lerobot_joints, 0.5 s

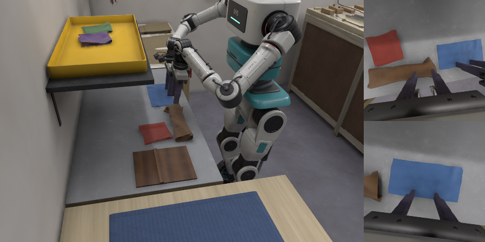R joints 50 44 -75 112 -127 85 -114, 410 -181 22, 12 0 -99, -2 -100 0, 64. L joints 49 20 -62 107 52 -100 70, 417 27 95, 10 -14 -98, -2 -99 14, 47. Torso joints 403. Base. Camera 657 1172 756, -19 -80 -56, -97 22 1
{"right_j1.pos": 50.3, "right_j2.pos": 44.2, "right_j3.pos": -74.6, "right_j4.pos": 112.0, "right_j5.pos": -126.9, "right_j6.pos": 85.0, "right_j7.pos": -114.2, "right_grip.pos": 50, "left_j1.pos": 49.3, "left_j2.pos": 19.7, "left_j3.pos": -61.6, "left_j4.pos": 106.7, "left_j5.pos": 52.1, "left_j6.pos": -100.0, "left_j7.pos": 69.7, "left_grip.pos": 36, "t1.pos": 402.5, "forward.pos": 0.0, "left.pos": 0.0, "turn_left.pos": 0.0}

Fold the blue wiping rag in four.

{"right_j1.pos": 49.8, "right_j2.pos": 44.3, "right_j3.pos": -74.9, "right_j4.pos": 111.6, "right_j5.pos": -128.2, "right_j6.pos": 83.7, "right_j7.pos": -114.2, "right_grip.pos": 50, "left_j1.pos": 49.3, "left_j2.pos": 19.7, "left_j3.pos": -61.6, "left_j4.pos": 106.7, "left_j5.pos": 52.1, "left_j6.pos": -100.0, "left_j7.pos": 69.7, "left_grip.pos": 36, "t1.pos": 402.5, "forward.pos": 0.0, "left.pos": 0.0, "turn_left.pos": 0.0}
